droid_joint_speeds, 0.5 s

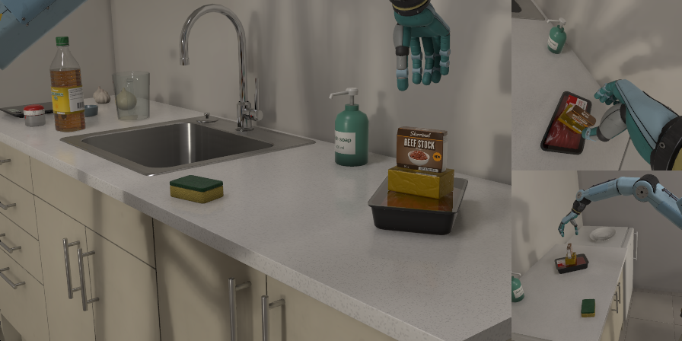R joints -37 47 -13 60 41 49 -57, 850 408 1158, 0 -1 -100, 40 92 -1, 68, tips 15 4 124, 21 88 126, 3 87 125, -12 88 122, -27 89 109. Torso joints 712. Camera 769 -833 1326, -15 96 -26, 99 15 -3

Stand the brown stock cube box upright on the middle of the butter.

[-0.02, -0.26, 0.03, 0.38, 0.00, -0.11, -0.09, 0.17, 0.000, -0.002, 0.000, 0.000, 0.005, 0.000, 0.000, 0.005, 0.000, 0.000, 0.006, 0.000, 0.000, 0.004, -0.002, 0.000]
